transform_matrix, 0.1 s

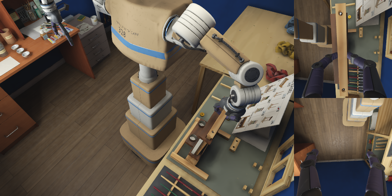R 338 -232 541, 0 0 -100, 0 100 0, 126, tips 0 -74 146, 0 74 147. L 131 570 395, -24 -18 -95, -10 98 -16, 17, tips 0 16 145, 0 -18 146. Base. Camera 643 673 1100, -41 -46 -79, -68 73 -6
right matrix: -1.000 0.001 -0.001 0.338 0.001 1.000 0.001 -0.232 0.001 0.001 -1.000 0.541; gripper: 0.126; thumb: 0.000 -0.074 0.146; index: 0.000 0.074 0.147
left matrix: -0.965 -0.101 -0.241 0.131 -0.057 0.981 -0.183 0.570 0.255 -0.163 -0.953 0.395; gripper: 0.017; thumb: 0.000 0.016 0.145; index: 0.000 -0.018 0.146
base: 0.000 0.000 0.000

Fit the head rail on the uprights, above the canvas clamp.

right matrix: -1.000 0.001 -0.001 0.338 0.001 1.000 0.002 -0.231 0.001 0.002 -1.000 0.541
left matrix: -0.965 -0.101 -0.241 0.131 -0.057 0.981 -0.183 0.569 0.255 -0.163 -0.953 0.386; gripper: 0.002; thumb: 0.000 -0.014 0.128; index: 0.000 0.027 0.115
